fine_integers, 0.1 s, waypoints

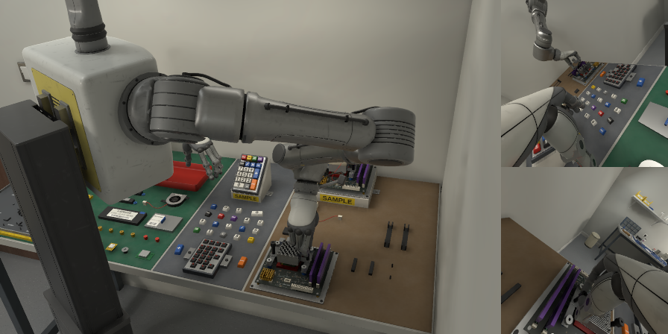R 384 -259 66, -2 -2 -100, -88 -48 2, 0, tips 18 38 122, 19 62 123, 7 47 71, -11 44 63. L 379 192 133, 0 0 -100, -14 99 0, 104, tips 9 10 133, 25 -112 135, 7 -113 135, -11 -113 131. Base. Camera -307 -903 880, 54 67 -51, 75 -66 -7
38381,-25896,6630,26853,-15866,-76,4,1769,3850,12213,1925,6244,12340,680,4704,7145,-1071,4413,6320,37867,19246,13279,-2199,31315,-73,10370,877,991,13309,2490,-11246,13485,650,-11256,13531,-1134,-11322,13129,0,0,0

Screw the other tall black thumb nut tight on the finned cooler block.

38467,-25928,6632,19076,-24767,-299,0,1865,5178,11666,2100,4945,11642,680,4754,6847,-1068,4447,6223,37833,19243,13293,-2198,31313,-76,10370,877,990,13309,2490,-11247,13484,652,-11254,13532,-1134,-11322,13129,8,7,7
